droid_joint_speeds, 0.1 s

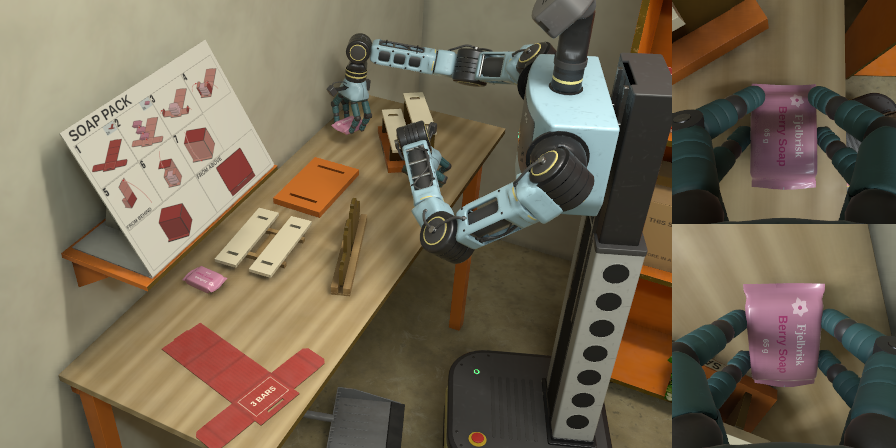R joints 47 51 -32 66 63 -92 45, 549 -451 860, 10 9 -99, 70 -71 1, 50, tips 19 -33 131, 19 33 131, -19 33 131, -19 -33 131. L joints 44 -3 -68 90 61 -76 56, 315 -215 861, -20 -55 -81, -94 34 0, 30, tips 19 25 130, 19 -22 129, -19 -33 131, -19 33 131. Torso joints 673. Base. Camera 326 1543 2021, 10 -79 -60, -99 -13 -1

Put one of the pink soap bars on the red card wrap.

[-0.11, -0.02, -0.01, 0.90, 0.08, -0.30, 0.35, 0.69, 0.000, 0.000, 0.000, 0.000, 0.000, 0.000, 0.000, 0.000, 0.000, 0.000, 0.000, 0.000, -0.13, 0.80, 0.32, 0.76, 0.21, -0.16, 0.00, 0.73, 0.000, 0.000, 0.000, 0.000, 0.000, 0.000, 0.000, 0.000, 0.000, 0.000, 0.000, 0.000, 0.000, 0.000, 0.000, 0.00]
